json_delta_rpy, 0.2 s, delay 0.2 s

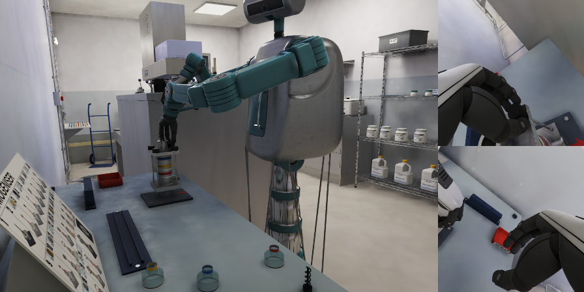R 417 -231 343, 0 0 -100, 100 8 0, 38, tips 14 20 124, 24 73 125, 7 73 125. L 455 -75 208, 0 0 -100, -45 89 1, 22, tips 18 -28 123, 24 -65 125, 6 -65 125. Base. Camera 491 1068 393, -20 -96 -18, -98 21 -3

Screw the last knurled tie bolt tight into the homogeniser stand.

{"left": {"position": {"x": 0.1, "y": -0.8, "z": 0.6}, "rotation": {"roll": -0.2, "pitch": -0.2, "yaw": 25.3}, "grip": 0.22, "thumb": {"thumb_x": -2.3, "thumb_y": -0.4, "thumb_z": 0.5}, "index": {"index_x": -0.8, "index_y": -2.6, "index_z": 1.2}, "middle": {"middle_x": 1.0, "middle_y": 2.8, "middle_z": 1.1}}}
